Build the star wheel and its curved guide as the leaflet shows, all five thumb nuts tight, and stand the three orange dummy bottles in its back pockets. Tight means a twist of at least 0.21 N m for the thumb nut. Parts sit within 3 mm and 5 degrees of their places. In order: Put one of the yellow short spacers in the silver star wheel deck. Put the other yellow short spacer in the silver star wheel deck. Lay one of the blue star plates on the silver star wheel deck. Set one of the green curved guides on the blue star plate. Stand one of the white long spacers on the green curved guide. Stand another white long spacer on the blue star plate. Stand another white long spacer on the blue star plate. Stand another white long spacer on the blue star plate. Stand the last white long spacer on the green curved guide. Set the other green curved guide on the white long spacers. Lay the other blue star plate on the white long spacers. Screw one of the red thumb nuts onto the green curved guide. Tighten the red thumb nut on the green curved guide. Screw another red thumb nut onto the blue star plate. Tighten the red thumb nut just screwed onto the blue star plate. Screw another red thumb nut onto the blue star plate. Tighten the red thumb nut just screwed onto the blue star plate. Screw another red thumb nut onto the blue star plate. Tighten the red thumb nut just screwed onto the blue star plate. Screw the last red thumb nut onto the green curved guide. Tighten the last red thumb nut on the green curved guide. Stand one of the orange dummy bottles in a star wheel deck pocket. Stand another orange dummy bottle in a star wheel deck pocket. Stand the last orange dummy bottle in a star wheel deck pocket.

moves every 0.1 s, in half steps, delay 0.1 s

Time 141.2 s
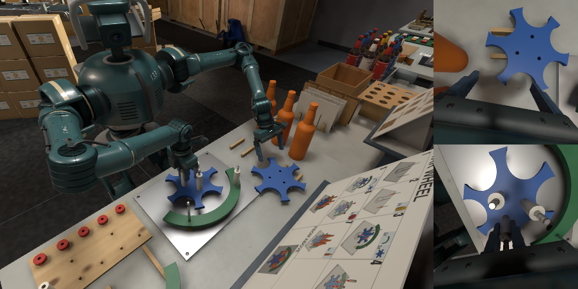C541 R477661388501600500569500428020e432588330 L565669429528591470417507444110e533593514

R500504500500500500528
hold
hold
R500498500
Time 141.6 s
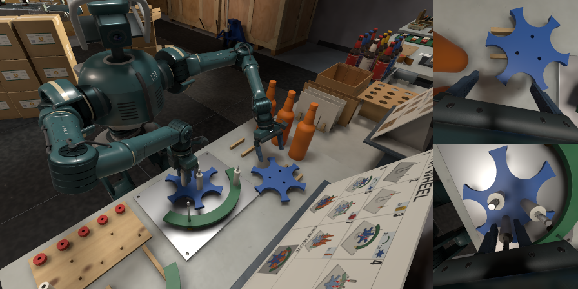C541 R477662388501600500569500428039e432589330 L565669429528591470417507444110e533593514

hold
hold
R500484500
R500456500
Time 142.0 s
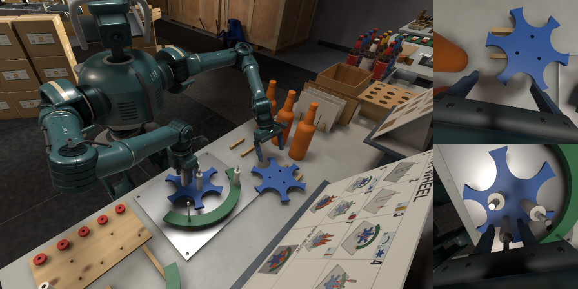C541 R477662388501600500569500428048e432588330 L565669429528591470417507444110e533593514

R491440489
R474438470500504500500
R456454450500508500500
R440476432500510502500e410486460
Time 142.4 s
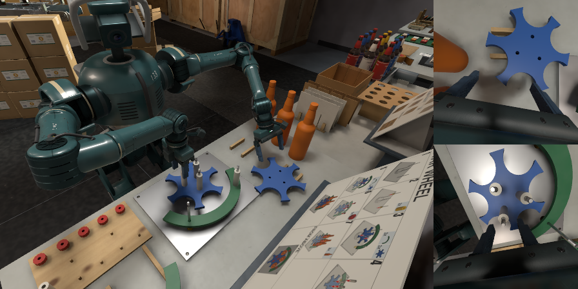C541 R473649384501600500568499426048e426583328 L565669429528591470417507444110e533593514

R433492423500510502500e396496460
R432498421500510500500e388506465
R432500421500510500500e386512475
R430502420500510502500
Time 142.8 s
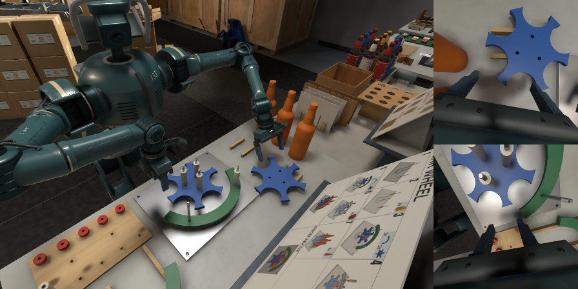C541 R460648369501600500563500422048e404582320 L565669429528591470417507444110e533593514

R430504420500510502500
R432504421498510500500
R432504421498510502500
R432506421500510502500
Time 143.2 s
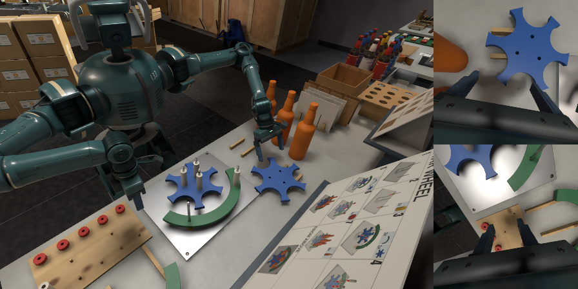C541 R443648350501600500556499417048e378587318 L565669429528591470417507444110e533593514

R432506421500510502500
R432508421500510502500
R432508421498510500500
R432508421498510500500
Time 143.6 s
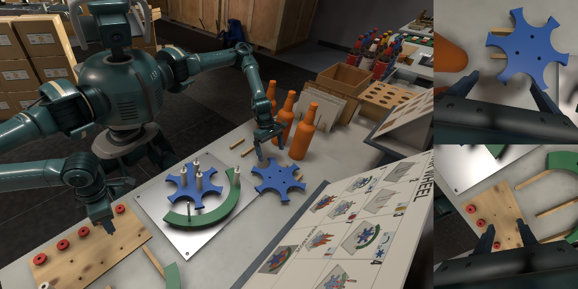C541 R429650333501600500550500413048e356593323 L565669429528591470417507444110e533593514

R432510421500510502500
R432510421500510502500
R434512421498510500500
R432512421498510500500
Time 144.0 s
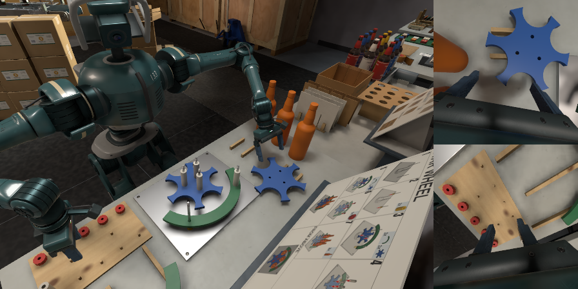C541 R414652316501600500543500410048e341598332 L565669429528591470417507444110e533593514

R435516425500508502500
R442520434500508502500e484512518
R460518452498506500500e490512513
R481510477
